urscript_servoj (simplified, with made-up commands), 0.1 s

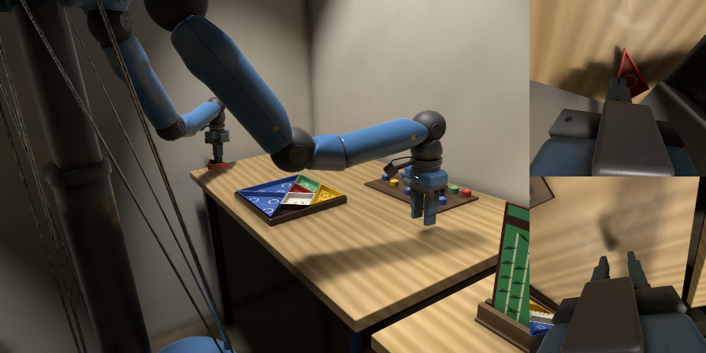R joints 25 26 72 0 -98 -7, 545 -433 55, 0 0 -100, -31 -95 0, 35. L joints 31 23 76 -2 -105 -112, 480 469 52, -11 -2 -99, -98 -17 11, 2. Torso joints 716. Base. Camera -239 -899 485, 54 78 -33, 80 -59 -9
right: servoj([0.4376, 0.4591, 1.2499, -0.0015, -1.7123, -0.1180])
right: rq_move(160)
left: servoj([0.5476, 0.4037, 1.3245, -0.0400, -1.8319, -1.9591])
left: rq_move(249)
set_torso([0.716])
set_base([0.000, 0.000, 0.0000])

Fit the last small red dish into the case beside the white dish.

right: servoj([0.4382, 0.4594, 1.2491, -0.0011, -1.7120, -0.1186])
left: servoj([0.5096, 0.3636, 1.4441, -0.0447, -1.9097, -1.9954])
left: rq_move(254)
set_base([0.000, 0.000, 0.0002])
